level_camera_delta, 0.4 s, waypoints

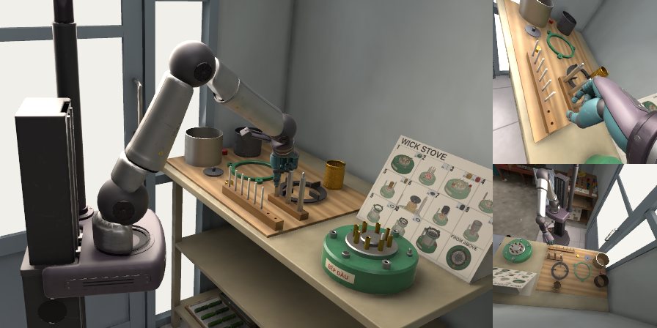R 131 620 1449, 2 100 5, 20 -5 98, 9, tips 15 30 124, 15 64 125, 6 43 74, -10 41 66, -22 39 59. Base. Camera 776, 2 37 93, 100 -6 0

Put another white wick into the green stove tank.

R461538538500489500501t500500500i500500500m500500500r500500499l500500500
